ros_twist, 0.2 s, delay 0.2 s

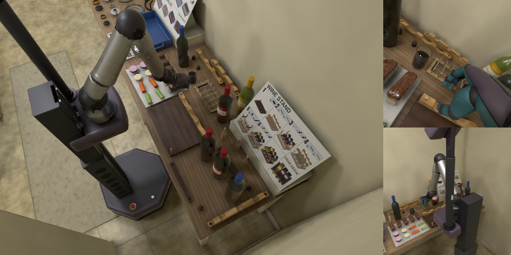R 486 89 153, 1 7 -100, 100 3 2, 36, tips 15 21 125, 24 72 126, 7 72 125, -10 40 66, -22 39 60. Base. Camera 165 -731 1255, 20 44 -87, 89 -45 -2

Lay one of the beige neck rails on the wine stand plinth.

twist: {linear: {x: 0.158, y: 0.029, z: 0.071}, angular: {x: 0.01, y: -0.09, z: -0.04}}
gripper: {position: 0.039}
thumb: {thumb_x: 0.000, thumb_y: 0.000, thumb_z: 0.000}
index: {index_x: 0.000, index_y: 0.000, index_z: 0.000}
middle: {middle_x: 0.000, middle_y: 0.000, middle_z: 0.000}
ring: {ring_x: 0.000, ring_y: 0.000, ring_z: 0.000}
little: {little_x: 0.000, little_y: 0.000, little_z: 0.000}
cmd_vel: {linear: {x: 0.000, y: 0.000}, angular: {z: 0.00}}
